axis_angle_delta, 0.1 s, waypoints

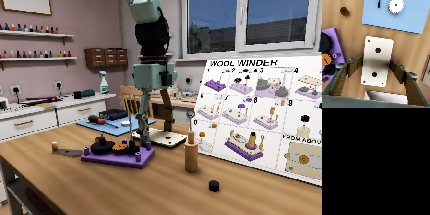R 799 70 21, 0 0 -100, 99 -15 0, 116. Base. Camera 208 -296 270, 84 49 -22, 50 -87 -4

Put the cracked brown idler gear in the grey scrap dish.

position: 0.0 0.0 0.4; rotation: 0.21 0.58 0.79 0.2
base: -0.1 0.0 0.0
